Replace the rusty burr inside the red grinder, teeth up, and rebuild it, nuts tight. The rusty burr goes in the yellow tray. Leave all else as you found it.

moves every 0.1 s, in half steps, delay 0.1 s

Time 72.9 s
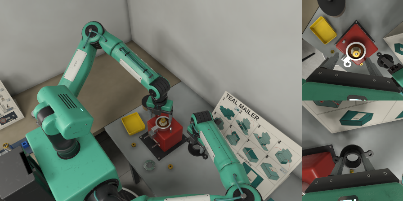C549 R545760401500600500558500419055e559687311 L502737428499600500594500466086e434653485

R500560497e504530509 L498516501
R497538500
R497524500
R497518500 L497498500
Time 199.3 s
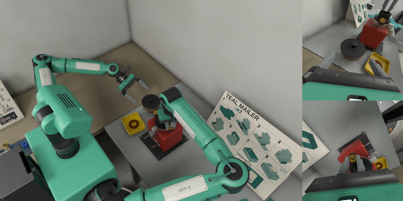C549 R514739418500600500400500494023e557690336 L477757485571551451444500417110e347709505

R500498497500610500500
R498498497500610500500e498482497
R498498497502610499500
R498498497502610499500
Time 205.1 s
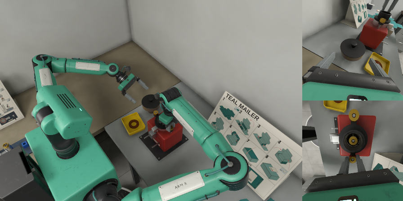C549 R514739418500600500574500567023e554679335 L477757485571551451444500417110e347709505

R500498497502612499500
R500498497502612499500e492474499
R500498497502612499500
R500498497502610499500
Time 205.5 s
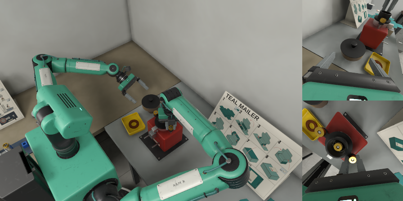C549 R514739418500600500598500480023e552672334 L477757485571551451444500417110e347709505

R499498498502610499500e488472504 L502500496
R499498498499610498500 L518510484
R499498498499610498500 L536522471499500498500e543502518
R499498498500612500500 L545530467
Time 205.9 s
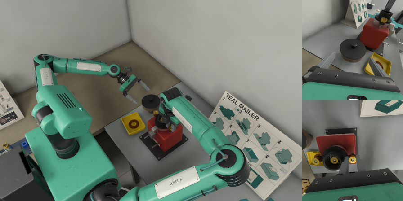C549 R514739418500600500560500420023e551668334 L480759483571550451444500417110e349709506

R499498498502610499500e482466506 L545528467
R499498498499610498500 L542528466
R497498500499610498500 L540528470
R497498500500610500500 L527518480
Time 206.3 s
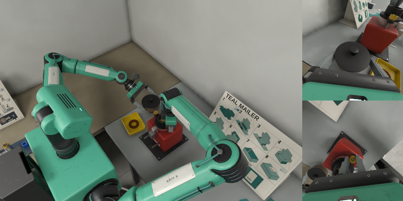C549 R514739418500600500472500404023e546659334 L491766476572550451444500417110e363711511

R497498500500604500500 L512506489
R498498501502564499500
R498498501500522500500 L499498498
hold
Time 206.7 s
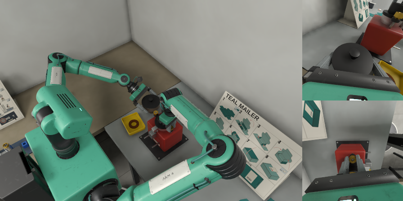C549 R514739417500600500429500429023e544655335 L492767475572550451444500417110e365712511

R498498501502500499510 L499500498500500500489
R498498501502500499508
R498498501500498500500 L499498498
hold
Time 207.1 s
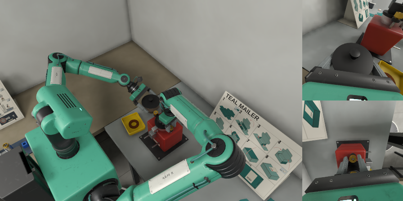C549 R514739418501600500429500430031e544655335 L492767475572550451444500417103e365712511

R499500496500492500500
R499498496500454500500 L499488496
R499498496501412502500e516528498 L497474500
R500498497501394502500 L492454506
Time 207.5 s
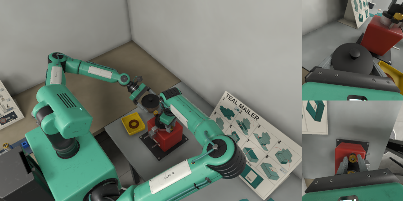C549 R514739418500600500457500410031e545658334 L492765475572550451444500417103e364711511

R500498497500390500500 L482434513
R498500497500390500500 L474416522
R498500497500390500500 L469406528e458474491
R500498497500390500500 L467402529e459476485
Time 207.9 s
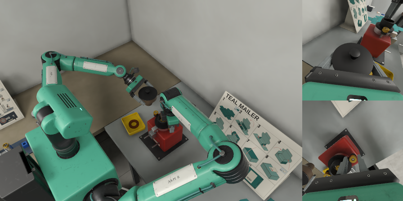C549 R514739418500600500537500407031e550665334 L487749480572550451444500417103e355706509

R500498497500390500500 L468404531e462482486
R499500498501390502500 L466404532e466490488
R498500497501390502500 L468404531e472490488
R499498496500390500500 L472416526e481490491
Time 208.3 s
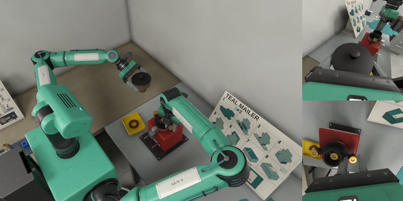C549 R514739418500600500589500454031e552670334 L480731486572550451444500417103e349704506

R500498497500388500500 L477428519e488488494
R500500497500390500500 L484448512e493494498
R500498497500390500500 L490468507
R499498498500390500500e505520504 L497486502
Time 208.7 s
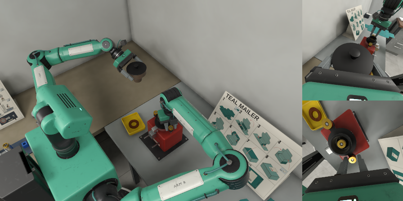C549 R514739418501600500594499535031e554676334 L476718491572550451444500417103e345702504

R499498498501390502500
R498498497500390500500
R499500496500390500500 L499496496
R498500497500388500500e503520508
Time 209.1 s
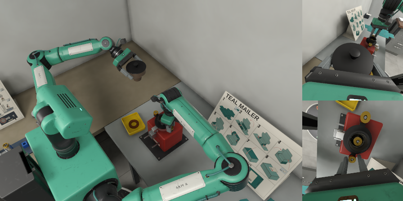C549 R514739418501600500538500592031e555681334 L476717491572550451444500417103e345702504

R500498497500390500500
R500498497500390500500
R500500497498390501500e502516506
R498498497498390501500
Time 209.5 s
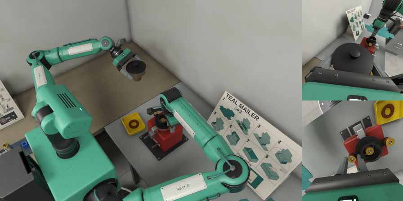C549 R514739418500600500448500586031e556686335 L476717491572550451444500417103e345702504

R498498497500390500500
R500500497500390500500
R500498497500390500500
R498498497500390500500e501512504
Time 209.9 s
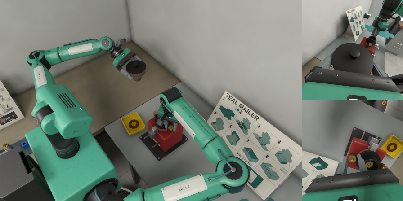C549 R514739418500600500405500530031e557689336 L476717491572550451444500417103e345702504

R498498497500398500500
R500500497500436500500
R500500497500476500500
hold
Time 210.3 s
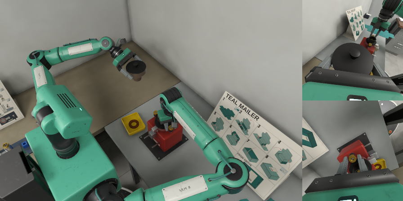C549 R514739418500600500404500471031e557692336 L476717491572550451444500417103e345702504

R499498498500500500469
hold
R500498497
hold
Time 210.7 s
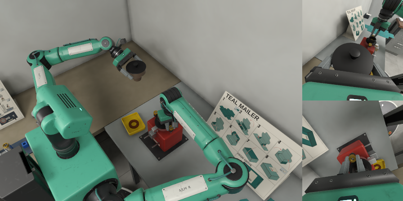C549 R514739418500600500404500470021e557692336 L476717491572550451444500417103e345702504

R500498497502508499500
R500498497502548499500
R500498497500588500500
R499498496500606500500e497482500
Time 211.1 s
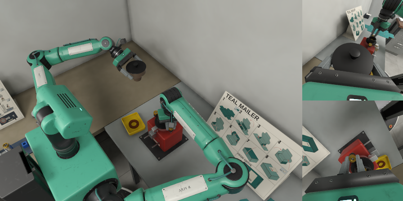C549 R514739418500600500400500504021e557691336 L476717491572550451444500417103e345702504

R499498496502610499500
R498498497502610499500
R498498497500610500500e496480501
R498498497500612500500
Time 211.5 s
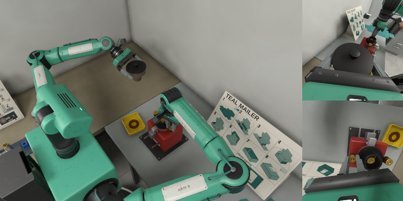C549 R514739418500600500435500576021e556687335 L476717491571550451444500417103e345702504

R496498498500610500500
R496498498500610500500
R496498498500610500500
R494498499500610500500e494478502
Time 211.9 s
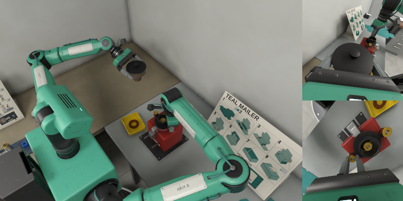C549 R514739418500600500502500600021e556684335 L476717491572550451444500417103e345702504

R496498501500610500500
R496498501500612500500
R497498502502612499500
R497498502502610499500e493474500
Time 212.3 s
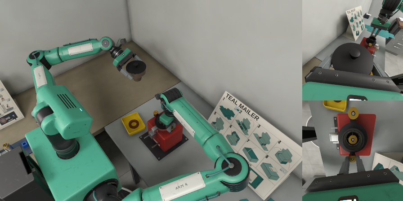C549 R514739417500600500581500558021e554679334 L476717491572550451444500417103e345702504

R497498502502612499500
R498498504502612499500
R498498504502612499500e491474502
R500498503502612499500
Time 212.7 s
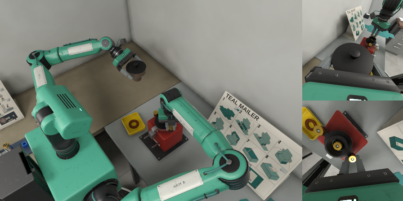C549 R514740417500600499598500479021e553673334 L476717491572550451444500417103e345702504

R500498503502612499500
R502498503502614499500
R502498503502612499500e485468503
R501498502502614499500
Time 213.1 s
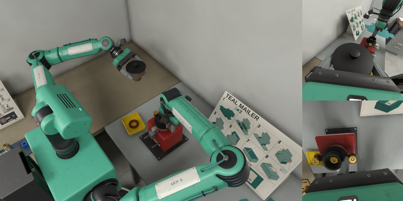C549 R514740418500600500560500420023e551669334 L476717491572550451444500417103e345702504

R497498500500614497500
R496498498500612500500
R497498500502604499500
R500498500502568499500
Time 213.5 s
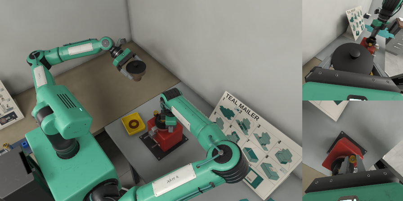C549 R514740418500600500473500404023e547661334 L476717491572550451444500417103e345702504

hold
R500498500500506500500
hold
hold
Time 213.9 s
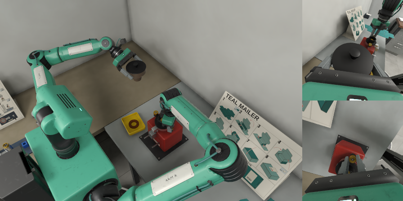C549 R514740418500600500462500407023e547660334 L476717491572550451444500417103e345702504

R500498500500542500500e491482504
R500498500500578500500
R500498500502560499500
R500498500502520499500
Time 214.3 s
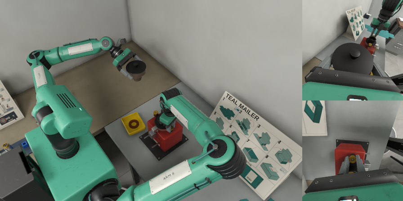C549 R514740418500600499433500425022e545656335 L476717491572550451444500417103e345702504

hold
hold
R502498499501502502512
hold
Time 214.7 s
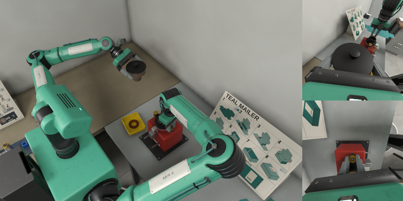C549 R514740418500600500431500428022e544655335 L476717491572550451444500417103e345702504

hold
hold
R498498497500476500500
R498498497500432500500
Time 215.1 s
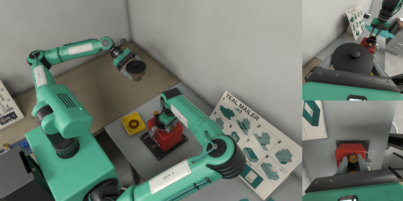C549 R514740418500600500432500427033e544656335 L476717491572550451444500417103e345702504

R500498497500400500500
R500498497500390500500
R499492496500414500500
R498478497500456500500
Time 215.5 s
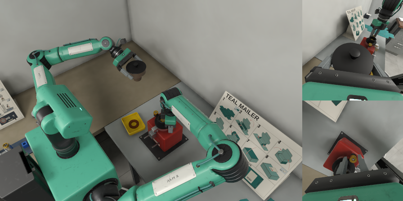C549 R514739418500600499501499400033e549663334 L476717491572550451444500417103e345702504

R497456500502480499500e492484496
R495436504502478499500e488476497
R490426510500468500500e488480507
R484428519500464500500e486482518
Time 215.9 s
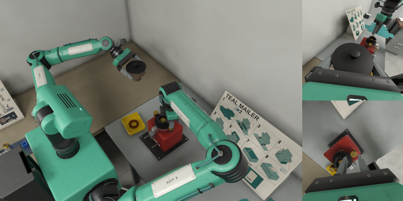C549 R513727419501600500521500402033e546659334 L476717491572550451444500417103e345702504

R477434529500464500500
R470440537500464500500
R463454547500464500500
R457474554500464500500
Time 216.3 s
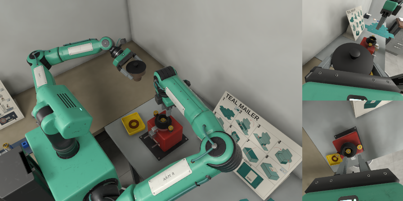C549 R508715426501600500544500410033e543656339 L476717491572550451444500417103e345702504

R459502555500464500500
R462530550501464502500
R470552537501464502500
R481566524501464502500
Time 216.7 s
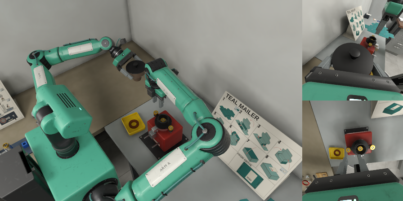C549 R498720439500600500569500428033e539660355 L476717491572550451444500417103e345702504

R488572514502464499500
R492574506502466499500
R496564501500474500500
R499550498
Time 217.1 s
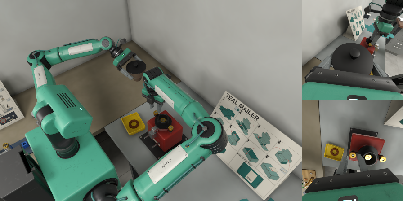C549 R496735442500600500585499447033e541670360 L476717491572550451444500417103e345702504

R500530497
R499514496
R499504496
hold
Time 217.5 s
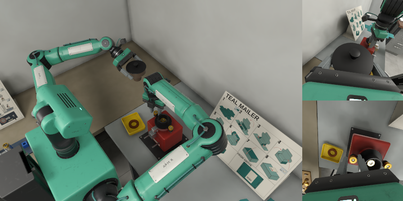C549 R497740442500600500585499448033e541672361 L476717491572550451444500417103e345702504

hold
R500498497500500500467
hold
R498498497
hold
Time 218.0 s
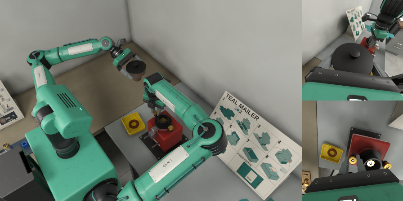C549 R497740441500600499585499448022e541672361 L476717491572550451444500417103e345702504

R496498498502524499500e496490501
R498498497502568499500
R496498498500602500500
R496498498500612500500
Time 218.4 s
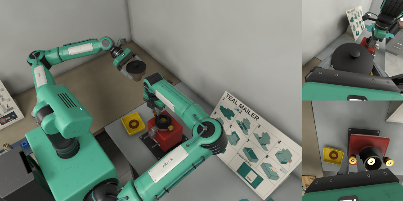C549 R497740441501600500564499424023e540668361 L476717491572550451444500417103e345702504

R497498500502612499500e481464501
R497498500502610499500
R497498500501590502500
R498498501501546502500
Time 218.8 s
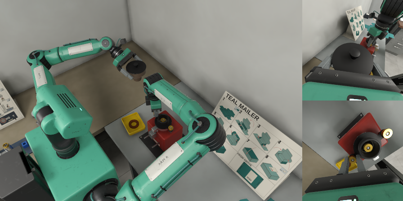C549 R497740441501600500499500400023e537663361 L476717491572550451444500417103e345702504

R500498500502514499500
L500498497
hold
R500498500500522500500
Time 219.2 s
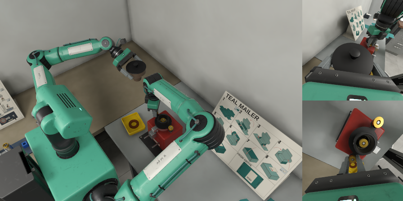C549 R496740441501600500478500402022e536661361 L476717491572550451444500417103e345702504

R500498500500564500500
R500498500502570499500
R500496500502540499500
R502496499
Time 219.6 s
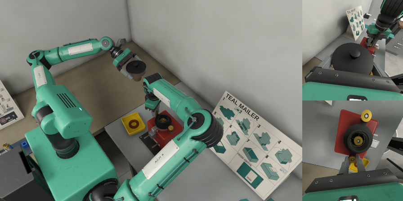C549 R496740441501600500446500416022e534657361 L476717491572550451444500417103e345702504

hold
hold
R502496499501504502510
R502496499501504502509
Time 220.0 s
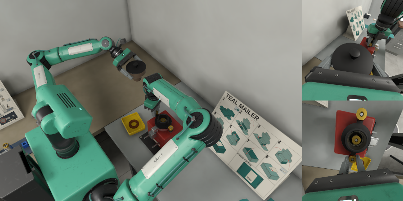C549 R496740441500600500444500417026e534657361 L476717491572550451444500417103e345702504

hold
hold
R499490496 L501496492
R499476496 L506494481
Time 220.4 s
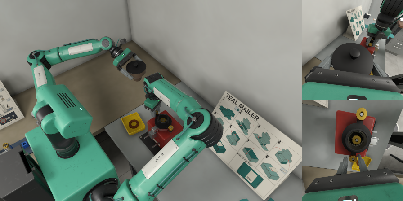C549 R496740442500600500443500418031e534657360 L476717491572550451444500417103e345702504

R507458485 L514490462
R518442470 L526488441
R531440448 L536488421
R544450425 L543490406
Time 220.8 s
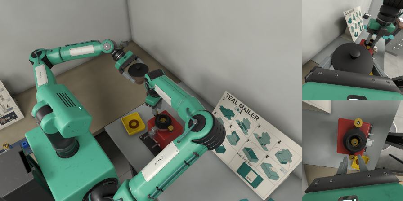C549 R500729436500600500443500418031e536652352 L481715480571550451444500417103e350700506

R552462412500500500539 L547492398e553478518
R554474408 L548496396e560470518
R554484408 L547500398500498497500
R556490407e522504402 L545502400
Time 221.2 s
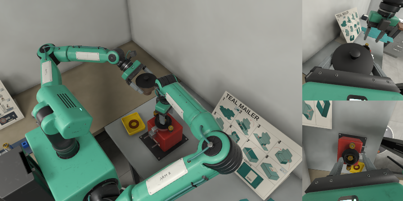C549 R511723419500600501443501418070e541651335 L491715461572550451444500417103e360696509

R556496404 L546504397500500500500
R556500404 L545506395e595448505
R557506406 L542508402e596446496
R556510407 L539508414e588448492
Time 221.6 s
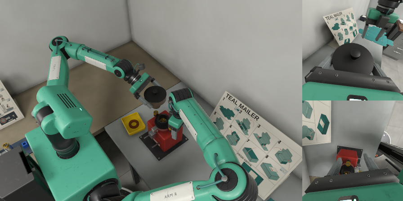C549 R525723397500600501443500418070e546655307 L502717437572550452444500417103e383684511

R553514409 L529508434
R549518415 L515508457
R539518432 L506506478
R526514454 L501502492
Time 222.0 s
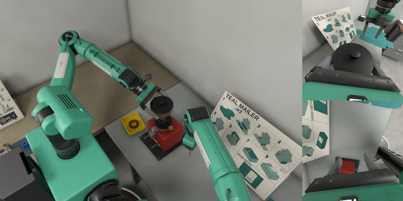C549 R536727379500600501443501418070e547663287 L507719427572550452444500417103e394678510

R514508475
hold
hold
R497498500
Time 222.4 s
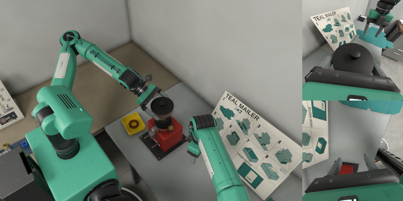C549 R538728376500600500443500418070e547665284 L507719427572550452444500417103e395678510

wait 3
L498498501
R498498501
L497498500
R497498500
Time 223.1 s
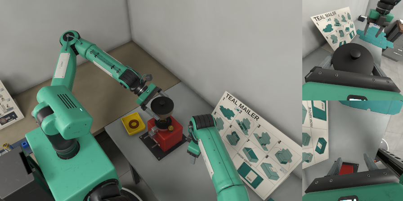C549 R538728376500600500443500418070e547665284 L507719427572550452444500417103e394679510

hold
hold
L498500494
L501504492
L501508492
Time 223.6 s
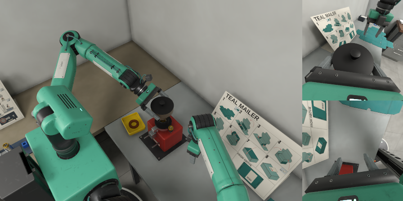C549 R538728376500600500443500418070e547665284 L507719427572550452444500417103e395678510

L499512496
L497516500
L497516500
L499514498
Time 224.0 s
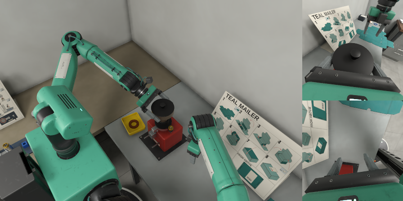C549 R538728376500600500443500418070e547665284 L508722426572550452444500417103e396680510

L499510498
hold
hold
hold
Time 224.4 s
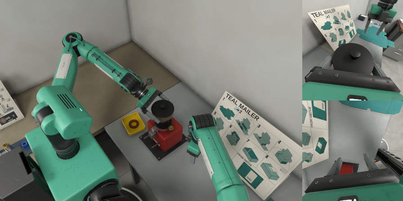C549 R538728376500600500443500418070e547665284 L508724426572550452444500417103e396681510

L497506500500500500510
hold
L499500498
hold
